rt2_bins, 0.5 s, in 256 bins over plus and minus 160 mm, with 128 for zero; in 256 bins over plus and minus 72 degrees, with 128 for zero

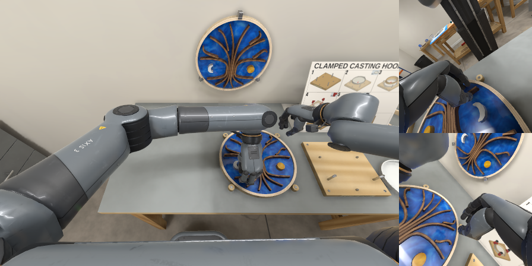R 483 -332 133, 0 0 -100, 97 26 0, 16, tips 17 31 124, 25 62 125, 6 63 125, -13 40 66. L 344 -160 47, -7 1 -100, 100 7 -7, 15, tips 17 -31 124, 25 -63 124, 6 -63 125, -13 -40 66. Base. Camera 124 -2 604, 59 -1 -81, -2 -100 0

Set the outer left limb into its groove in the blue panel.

0 128 128 128 128 128 128 213 128 128 128 128 128 128 128 128 128 128 128 128 128 128 136 128 128 128 214 128 128 128 128 128 128 128 128 128 128 128 128 128 128 128
